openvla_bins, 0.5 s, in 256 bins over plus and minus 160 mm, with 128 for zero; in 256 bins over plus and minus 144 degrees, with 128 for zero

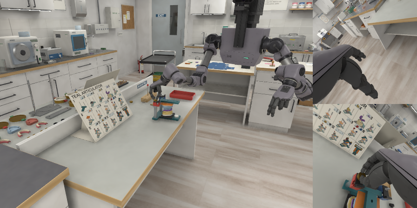R -6 -43 1414, -1 93 37, -88 -19 43, 10, tips 15 36 123, 22 59 125, 5 62 125, -12 43 57, -28 40 52. L 620 35 1090, 0 93 37, 76 -24 60, 96, tips 15 10 124, 26 -103 125, 5 -104 125, -11 -40 66, -27 -37 59. Base. Camera 650, 0 -93 -37

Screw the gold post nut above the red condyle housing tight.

128 127 128 128 148 136 0 128 128 128 128 128 128 128 128 128 128 128 127 128 128 128 128 128 128 128 128 128 255 128 128 128 128 128 128 128 128 128 128 128 128 128 128 128 128 128 128
